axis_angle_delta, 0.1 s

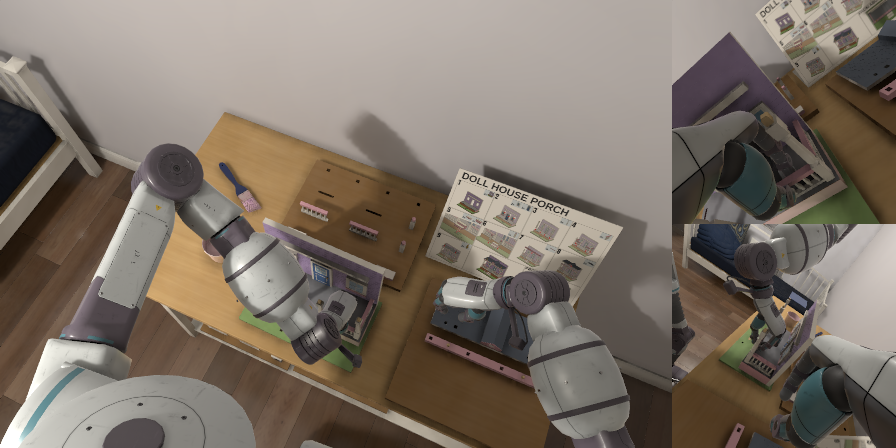R 514 -341 264, 0 0 -100, 11 99 0, 11, tips 22 36 153, 23 80 155, 9 55 93. L 450 -85 106, -1 8 -100, -100 7 1, 9, tips 21 -42 153, 34 -70 155, 9 -71 155. Base. Camera 79 -208 1441, 42 15 -89, 32 -95 0

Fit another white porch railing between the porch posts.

right position: 0.0 0.0 0.0; gripper: 1.1; thumb: 0.0 0.0 0.0; index: 0.0 0.0 0.0; middle: 0.0 0.0 0.0
left position: 0.0 0.0 0.1; gripper: 1.6; thumb: 0.0 0.5 0.0; index: 0.0 -0.5 0.0; middle: 0.0 -0.4 0.0
base: 0.0 0.0 0.0
